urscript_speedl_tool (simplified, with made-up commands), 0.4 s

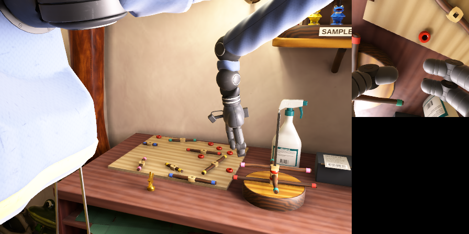R 219 416 1062, 19 98 9, -1 -9 100, 32, tips 0 -28 159, 15 26 160, -15 26 160. Base. Camera 524, 0 27 96, 100 0 0

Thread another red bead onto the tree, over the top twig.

speedl(in_tool([0.072, 0.062, 0.119, -0.03, 0.28, -0.26]), a=5)
rq_move(202)
set_thumb([0.000, 0.000, 0.000])
set_index([0.000, 0.000, 0.000])
set_middle([0.000, 0.000, 0.000])
set_base([0.000, 0.000, 0.000])
